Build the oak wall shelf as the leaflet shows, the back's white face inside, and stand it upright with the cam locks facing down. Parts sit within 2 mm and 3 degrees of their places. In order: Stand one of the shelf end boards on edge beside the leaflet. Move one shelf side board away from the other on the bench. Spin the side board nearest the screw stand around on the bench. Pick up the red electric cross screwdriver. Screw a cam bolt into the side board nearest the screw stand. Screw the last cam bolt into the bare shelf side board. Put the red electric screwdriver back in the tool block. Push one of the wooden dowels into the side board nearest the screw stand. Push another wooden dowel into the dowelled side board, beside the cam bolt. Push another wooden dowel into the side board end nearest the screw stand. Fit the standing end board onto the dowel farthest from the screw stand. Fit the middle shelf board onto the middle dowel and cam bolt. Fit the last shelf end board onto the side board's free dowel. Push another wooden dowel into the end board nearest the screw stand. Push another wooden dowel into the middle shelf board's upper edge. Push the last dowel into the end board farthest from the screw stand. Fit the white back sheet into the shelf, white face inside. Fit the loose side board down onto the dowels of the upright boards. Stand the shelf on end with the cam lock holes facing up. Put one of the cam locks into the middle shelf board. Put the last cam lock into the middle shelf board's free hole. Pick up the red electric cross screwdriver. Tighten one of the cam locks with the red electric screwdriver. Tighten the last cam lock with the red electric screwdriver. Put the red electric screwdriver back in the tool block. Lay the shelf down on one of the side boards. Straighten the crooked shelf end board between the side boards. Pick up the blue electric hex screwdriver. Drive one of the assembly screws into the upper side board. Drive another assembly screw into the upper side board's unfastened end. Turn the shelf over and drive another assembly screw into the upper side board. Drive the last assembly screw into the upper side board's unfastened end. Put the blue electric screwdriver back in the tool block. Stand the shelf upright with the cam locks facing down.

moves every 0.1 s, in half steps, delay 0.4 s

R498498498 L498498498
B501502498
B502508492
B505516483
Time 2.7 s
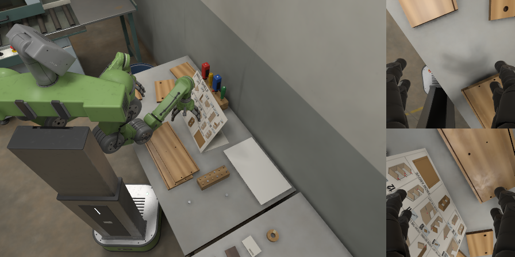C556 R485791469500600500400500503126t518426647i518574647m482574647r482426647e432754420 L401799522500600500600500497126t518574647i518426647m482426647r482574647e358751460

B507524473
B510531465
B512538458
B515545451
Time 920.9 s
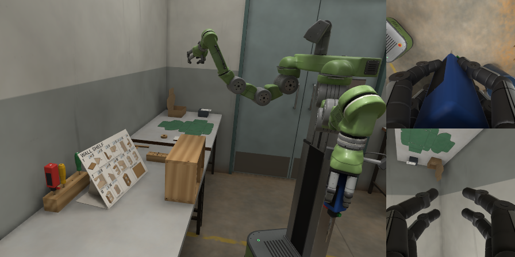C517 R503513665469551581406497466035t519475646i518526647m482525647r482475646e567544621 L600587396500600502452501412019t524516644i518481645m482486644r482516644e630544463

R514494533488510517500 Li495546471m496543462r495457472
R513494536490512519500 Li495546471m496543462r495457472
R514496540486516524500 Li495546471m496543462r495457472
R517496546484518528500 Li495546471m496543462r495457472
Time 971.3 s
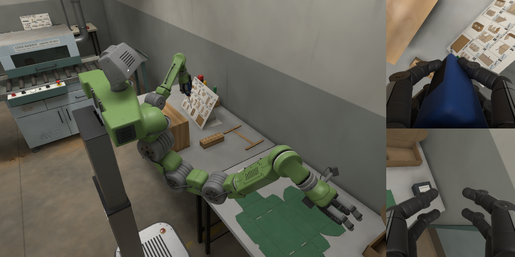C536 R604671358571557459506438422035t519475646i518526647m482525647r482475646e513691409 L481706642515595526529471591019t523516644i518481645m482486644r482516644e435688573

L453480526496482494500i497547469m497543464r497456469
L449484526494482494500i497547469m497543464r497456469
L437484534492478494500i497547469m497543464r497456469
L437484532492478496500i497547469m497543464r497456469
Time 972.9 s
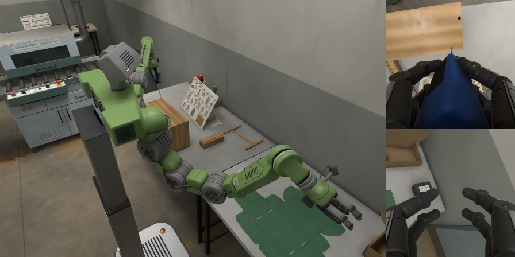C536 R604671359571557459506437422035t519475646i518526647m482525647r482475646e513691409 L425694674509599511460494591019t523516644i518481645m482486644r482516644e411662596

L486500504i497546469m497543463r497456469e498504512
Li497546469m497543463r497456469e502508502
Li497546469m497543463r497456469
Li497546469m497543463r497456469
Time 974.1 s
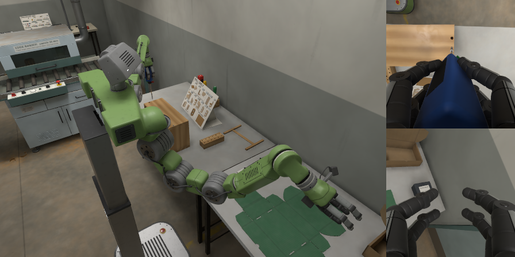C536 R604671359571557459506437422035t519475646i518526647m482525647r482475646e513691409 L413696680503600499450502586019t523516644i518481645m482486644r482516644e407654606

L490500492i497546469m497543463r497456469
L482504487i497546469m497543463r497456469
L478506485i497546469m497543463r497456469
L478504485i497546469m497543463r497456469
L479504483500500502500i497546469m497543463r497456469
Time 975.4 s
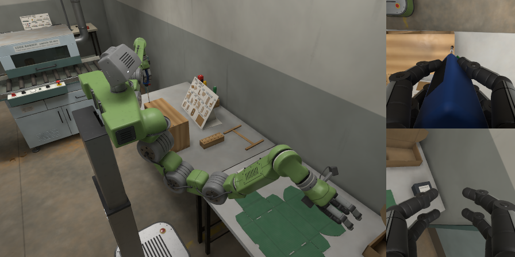C536 R604671359571557459506437422035t519475646i518526647m482525647r482475646e513691409 L408699676502600499450502586019t523516644i518481645m482486644r482516644e405660603

L496498498502500500500i497546469m497543463r497456469
Li497546469m497543463r497456469
Li497546469m497543463r497456469
Li497546469m497543463r497456469
Li497546469m497543463r497456469
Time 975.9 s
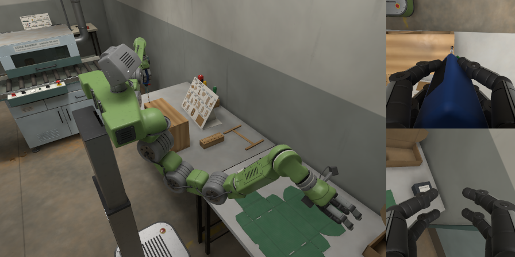C536 R604671359571557459506437422035t519475646i518526647m482525647r482475646e513691409 L407699676502600499450502586019t523516644i518481645m482486644r482516644e405660603

L498496496i497546469m497543463r497456469
L500500496i497546469m497543463r497456469
L500504496i497546470m497543463r497456470
L498504496i496546470m497543463r497456470
L498504496i496546469m497543462r497456469
L498506496i496546469m497543462r497456469
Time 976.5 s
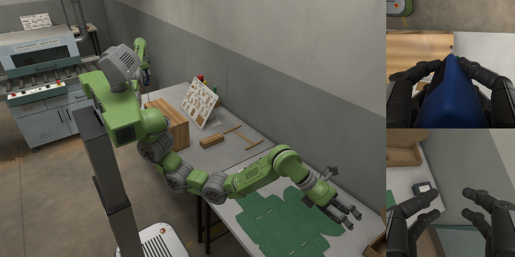C536 R604671359571557459506437422035t519475646i518526647m482525647r482475646e513691409 L407699676502600500450501586019t523516644i518481645m482486644r482516644e405660603

L498508496i496546469m497543463r497456469
L498510498i496546470m497543463r497456470
L498512498i496546470m497543463r497456470
L498512496i496546470m497543463r497456470
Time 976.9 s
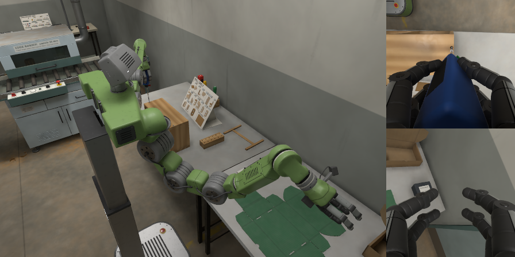C536 R604671359571557459506437422035t519475646i518526647m482525647r482475646e513691409 L407701676502600500450501586019t523516644i518481645m482486644r482516644e405662603

L498508496i496546470m497543463r497456470
Li496546470m497543463r497456470
L500502498i496546470m497543463r497456470
L500504498i496546470m497543463r497456470
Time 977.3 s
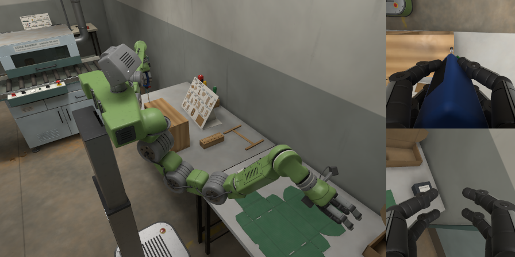C536 R604671359571557459506437422035t519475646i518526647m482525647r482475646e513691409 L407704676502600500450501586019t523516644i518481645m482486644r482516644e405665603

Li496546470m497543463r497456470
Li496546470m497543463r497456470
L498504500498500500500i496546470m497543463r496456470
Li496546470m497543463r496456470
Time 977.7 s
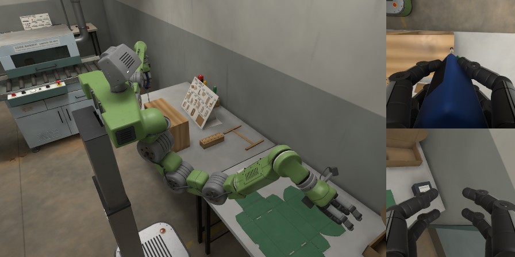C536 R604671358571557459506438422035t519475646i518526647m482525647r482475646e513691409 L408705676502600500450501586019t523516644i518481645m482486644r482516644e405666602

Li496546469m497543462r496456469
L498504498i496546469m497543462r496456469
Li496546470m497543463r496456470
L498504498i496546470m497543463r496456470
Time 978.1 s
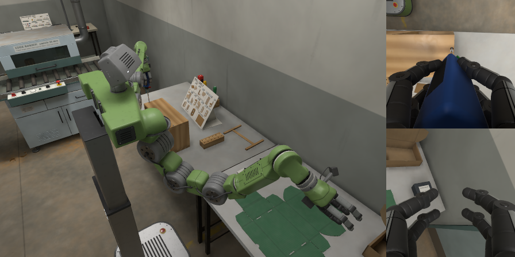C536 R604671358571557459506438422035t519475646i518526647m482525647r482475646e513691409 L408705676502600500449501586019t523516644i518481645m482487644r482516644e405665603

Li496546470m497543463r496456470
Li496546469m497543462r496456469
Li496546469m497543462r496456469
Li496546470m497543463r496456470
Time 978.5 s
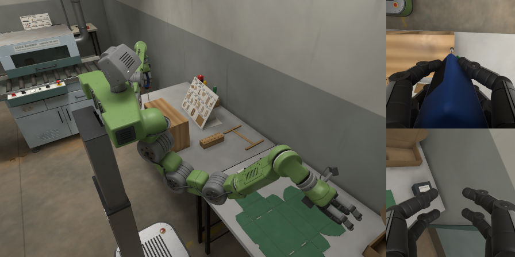C536 R604671358571557459506437422035t519475646i518526647m482525647r482475646e513691409 L408705676502600499449501586019t523516644i518481645m482487644r482516644e405665603

Li496546470m497543463r496456470
L498506498i496546470m497543463r496456470
L498508498i496546469m497543462r496456469
L498512498i496546470m497543463r496456470
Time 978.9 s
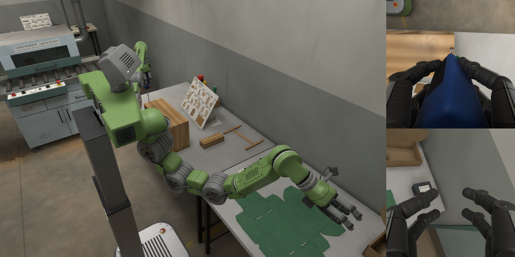C536 R604671358571557459506437422035t519475646i518526647m482525647r482475646e513691409 L408705676502600500449501586019t523516644i518481645m482487644r482516644e405666603

L498514498i496546470m497543463r496456470
L498518496i496546470m497543463r496456470
L498520496i496546470m497543463r496456470
L500522496i496546470m497543463r496456470
L500524496i496546470m497543463r496456470
L500524496i496546470m497543463r496456470
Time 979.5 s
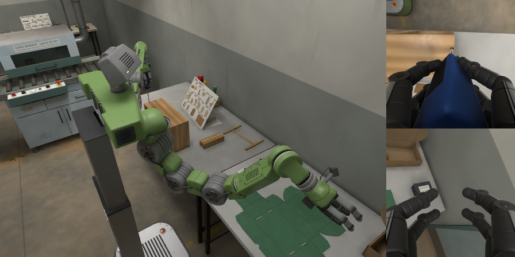C536 R604671358571557459506438422035t519475646i518526647m482525647r482475646e513691409 L408705675502600500449501586019t523516644i518481645m482487644r482516644e405666603

Li496546470m497543463r496456470
L500524498t494469481i500547467m500541469r500456468
hold
hold
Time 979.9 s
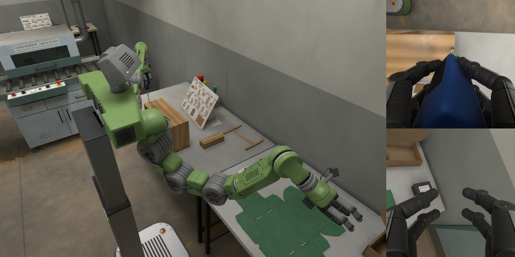C536 R604671358571557459506438422035t519475646i518526647m482525647r482475646e513691409 L408706675502600501449500586019t523516644i518481645m482487644r482516644e405667602

L498524498
hold
hold
L498524498
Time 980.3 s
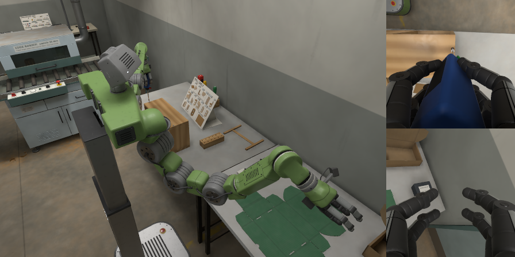C536 R604671358571557459506438422035t519475646i518526647m482525647r482475646e513691409 L408706675501600501449500586019t523516644i518481645m482486644r482516644e405668601

hold
L498524498
hold
L498524500
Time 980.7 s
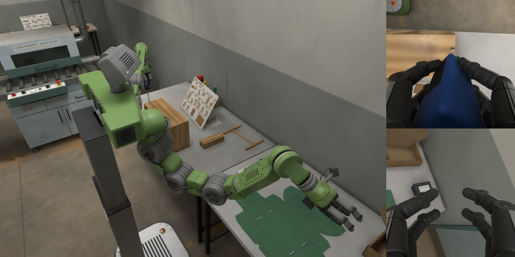C536 R604671358571557459506438422035t519475646i518526647m482525647r482475646e513691409 L408706674502600502448499586019t523516644i518481645m482486644r482516644e405668601

L498524498
L498524498
hold
L498526498
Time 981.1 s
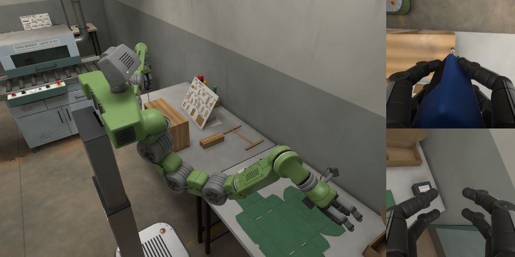C536 R604671358571557459506438422035t519475646i518526647m482525647r482475646e513691409 L408707674502600502448499586019t523516644i518480645m482486644r482516644e405669601

hold
hold
L498526498
L498526498
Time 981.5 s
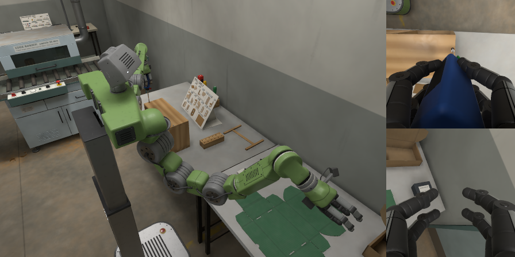C536 R604671358571557459506438422035t519475646i518526647m482525647r482475646e513691409 L408707674502600502448499586019t523516644i518481645m482486644r482516644e405669601

L498528500
hold
L498528498
hold
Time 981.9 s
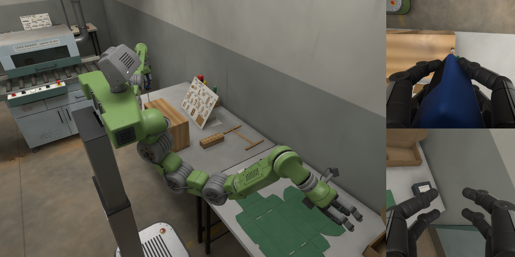C536 R604671358571557459506438422035t519475646i518526647m482525647r482475646e513691409 L408707674502600502448499585019t523516644i518481645m482486644r482516644e405669601

L498528498
hold
L498528500
L498530498
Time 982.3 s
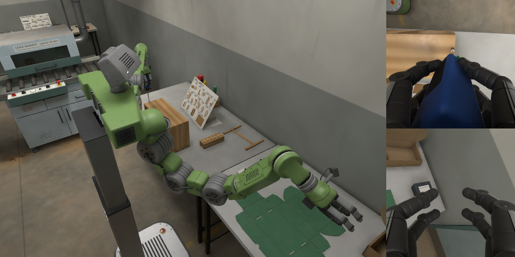C536 R604671358571557459506438422035t519475646i518526647m482525647r482475646e513691409 L408708674502600502448499585019t523516644i518481645m482486644r482516644e405669601

L498530498
hold
L498530500
hold
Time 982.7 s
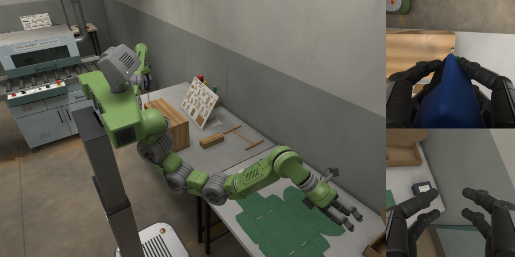C536 R604671358571557459506438422035t519475646i518526647m482525647r482475646e513691409 L408708674502600502448499585019t523516644i518480645m482486644r482516644e405670601

L498532498
hold
hold
hold
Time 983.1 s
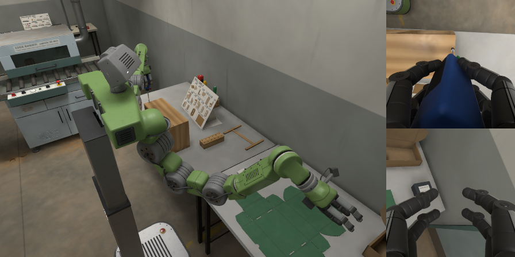C536 R604671358571558459506438422035t519475646i518526647m482525647r482475646e513691409 L408708674502600502448499585019t523516644i518480645m482486644r482516644e405670601

L498532500
hold
hold
hold
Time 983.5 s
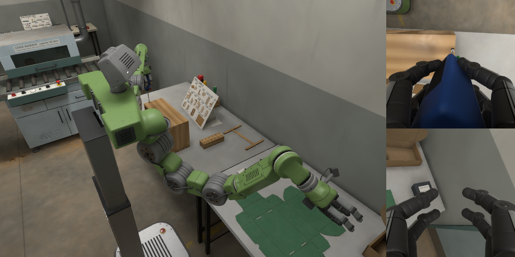C536 R604671358571558459506438422035t519475646i518526647m482525647r482475646e513691409 L408708674502600502448499585019t523516644i518481645m482486644r482516644e405670601

hold
hold
hold
hold
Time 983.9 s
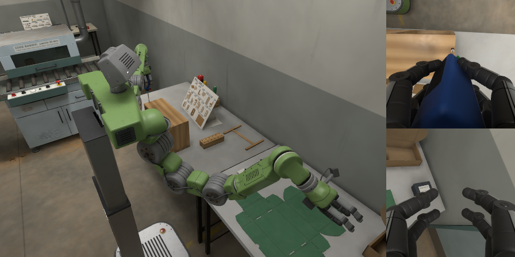C536 R604671358571558459506438422035t519475646i518526647m482525647r482475646e513691409 L408708674502600502448499585019t523516644i518481645m482486644r482516644e405670601

hold
hold
hold
L498528498
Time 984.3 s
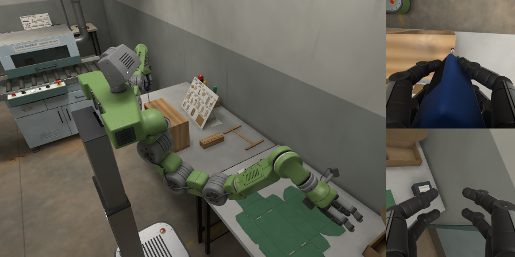C536 R604671358571558459506438422035t519475646i518526647m482525647r482475646e513691409 L408709674502600502448499585019t523516644i518481645m482486644r482516644e405670601

L498526498
hold
L498524500
hold
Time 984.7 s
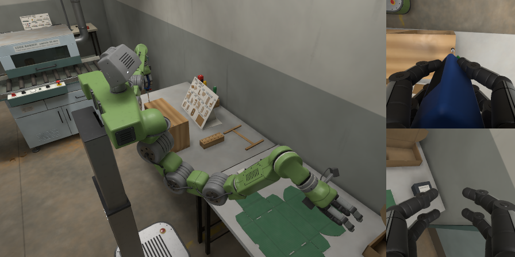C536 R604671358571558459506438422035t519475646i518526647m482525647r482475646e513691409 L408709674502600502448500585019t523516644i518480645m482486644r482516644e405670601

hold
hold
hold
hold
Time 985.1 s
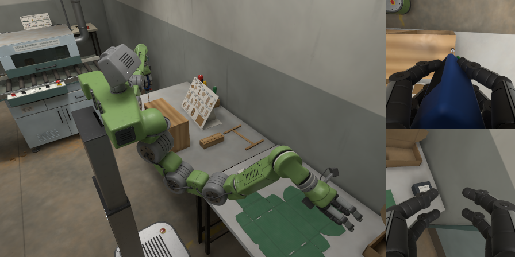C536 R604671358571557459506438422035t519475646i518526647m482525647r482475646e513691409 L408709675502600502448500585019t523516644i518480645m482486644r482516644e405670601

hold
hold
hold
hold
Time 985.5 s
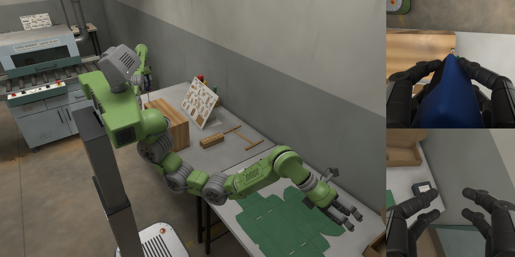C536 R604671358571558459506438422035t519475646i518526647m482525647r482475646e513691409 L408709675502600501448500585019t523516644i518480645m482486644r482516644e405670601

L498522498
hold
hold
L498524498
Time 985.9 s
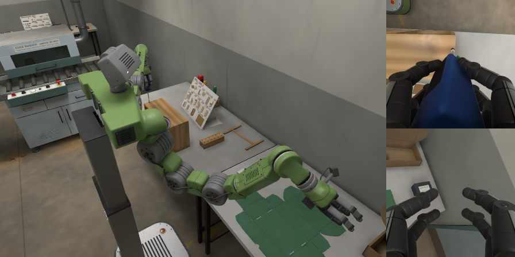C536 R604671358571557459506438422035t519475646i518526647m482525647r482475646e513691409 L408709675502600501448500585019t523516644i518480645m482486644r482516644e405670601

hold
hold
hold
L498524498
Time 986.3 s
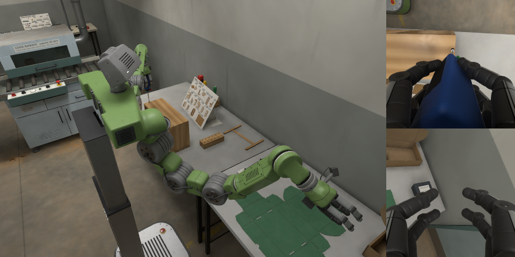C536 R604671358571557459506438422035t519475646i518526647m482525647r482475646e513691409 L408709675502600501448500585019t523516644i518481645m482486644r482516644e405670601

hold
L498524498
hold
L500526498
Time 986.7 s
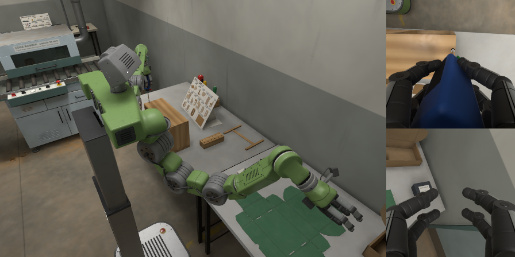C536 R604671358571557459506438422035t519475646i518526647m482525647r482475646e513691409 L408709674502600501447500585019t523516644i518480645m482486644r482516644e405670601

hold
L498526498
hold
L498528498
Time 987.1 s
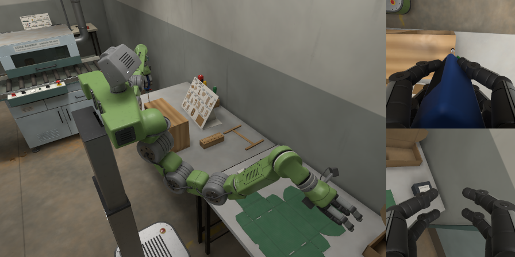C536 R604671358571557459506438422035t519475646i518526647m482525647r482475646e513691409 L408709675502600502448500585019t523516644i518481645m482486644r482516644e405671601

hold
hold
hold
hold
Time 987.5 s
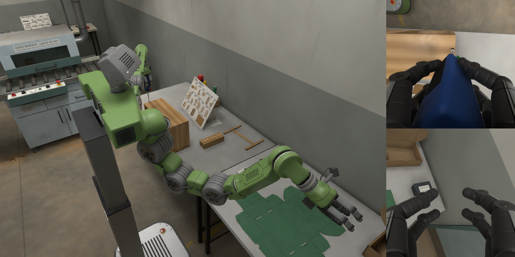C536 R604671358571557459506438422035t519475646i518526647m482525647r482475646e513691409 L408709675502600502448500585019t523516644i518481645m482486644r482516644e405671601

L498530498
hold
hold
L496530500
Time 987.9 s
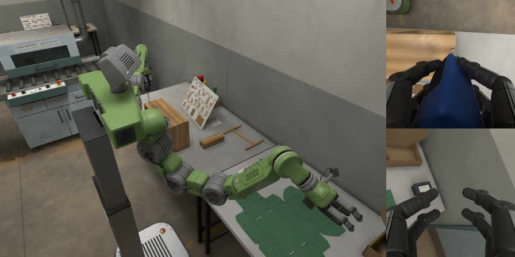C536 R604671358571558459506438422035t519475646i518526647m482525647r482475646e513691409 L408709674502600502448499585019t523516644i518480645m482486644r482516644e405671601

hold
hold
hold
hold
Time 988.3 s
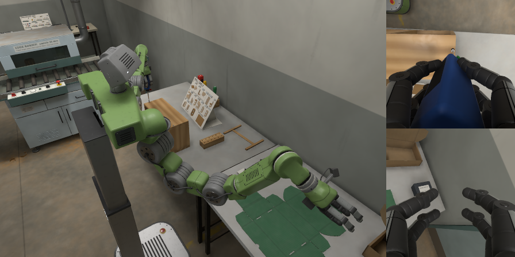C536 R604671358571558459506438422035t519475646i518526647m482525647r482475646e513691409 L408709674502600502447499585019t523516644i518480645m482486644r482516644e405671601

L498528500
L498526498
hold
hold
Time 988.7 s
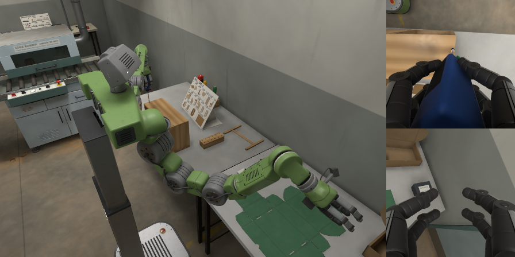C536 R604671358571558459506438422035t519475646i518526647m482525647r482475646e513691409 L408709674502600502447499585019t523516644i518480645m482486644r482516644e405671601

L498524498
hold
hold
hold
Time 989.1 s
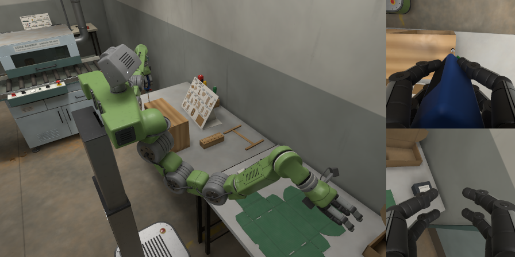C536 R604671358571558459506438422035t519475646i518526647m482525647r482475646e513691409 L408709674502600501447500585019t523516644i518480645m482486644r482516644e405671601

hold
hold
hold
hold
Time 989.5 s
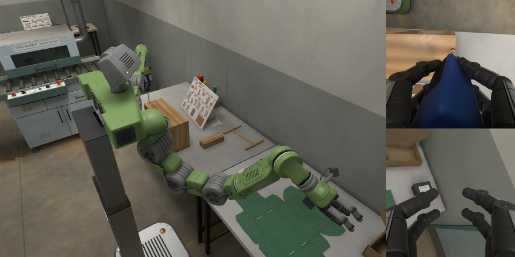C536 R604671358571557459506438422035t519475646i518526647m482525647r482475646e513691409 L408709674502600502447500585019t523516644i518480645m482486644r482516644e405671601

hold
hold
hold
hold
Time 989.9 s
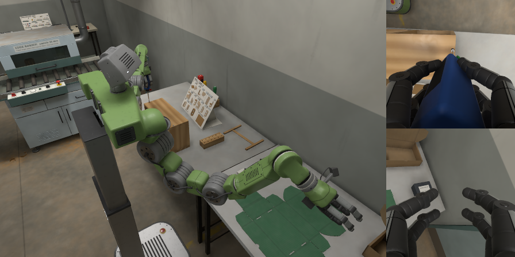C536 R604671358571557459506438422035t519475646i518526647m482525647r482475646e513691409 L408710675502600501447500585019t523516644i518480645m482486644r482516644e405671601

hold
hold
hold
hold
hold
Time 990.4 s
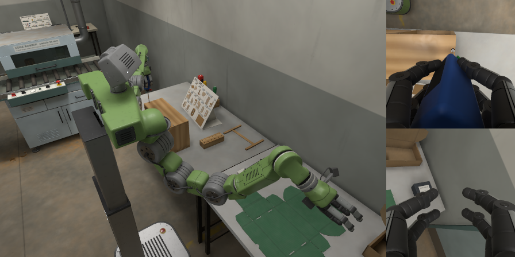C536 R604671358571557459506438422035t519475646i518526647m482525647r482475646e513691409 L408710674502600501448500585019t523516644i518480645m482486644r482516644e405671601

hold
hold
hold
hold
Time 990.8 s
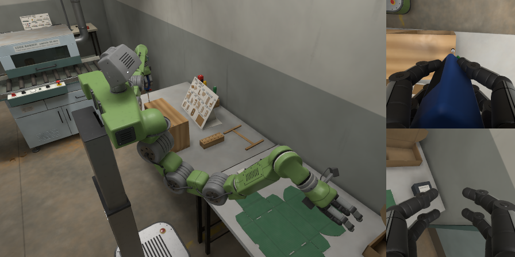C536 R604671358571557459506438422035t519475646i518526647m482525647r482475646e513691409 L408710674502600501447500585019t523516644i518480645m482486644r482516644e405671601

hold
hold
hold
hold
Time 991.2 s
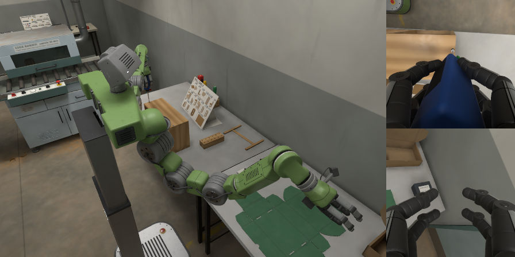C536 R604671358571557459506438422035t519475646i518526647m482525647r482475646e513691409 L408710675502600501447500585019t523516644i518480645m482486644r482516644e405671601

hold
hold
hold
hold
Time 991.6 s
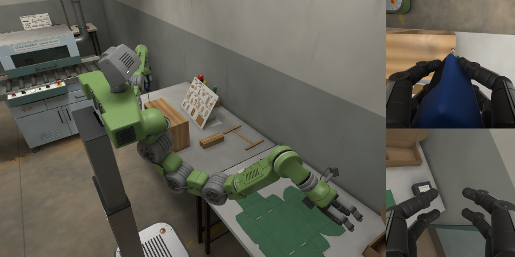C536 R604671358571557459506438422035t519475646i518526647m482525647r482475646e513691409 L408710674502600501447500585019t523516644i518480645m482486644r482516644e405671601

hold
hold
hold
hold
